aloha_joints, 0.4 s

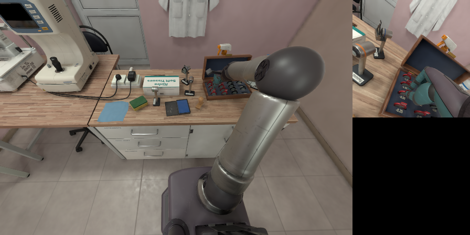R joints 26 28 11 95 15 18 -23, 631 -123 69, 8 4 -100, 99 -11 7, 0, tips 15 39 125, 17 51 125, 6 44 66, -10 41 59, -21 40 54. Torso joints 481. Base. Head -3 54. Camera 15 149 606, 58 -3 -81, -5 -100 0
[0.449, 0.495, 0.200, 1.652, 0.259, 0.309, -0.403, 0.00, 0.015, 0.039, 0.125, 0.017, 0.051, 0.125, 0.006, 0.044, 0.066, -0.010, 0.041, 0.059, -0.021, 0.040, 0.054, 0.481, 0.000, 0.000, 0.000, -0.052, 0.950]

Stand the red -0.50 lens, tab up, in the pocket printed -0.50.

[0.453, 0.508, 0.206, 1.659, 0.262, 0.288, -0.410, 0.00, 0.017, 0.046, 0.123, 0.018, 0.048, 0.124, 0.006, 0.044, 0.066, -0.010, 0.041, 0.059, -0.021, 0.040, 0.054, 0.481, 0.000, 0.000, 0.000, -0.052, 0.949]
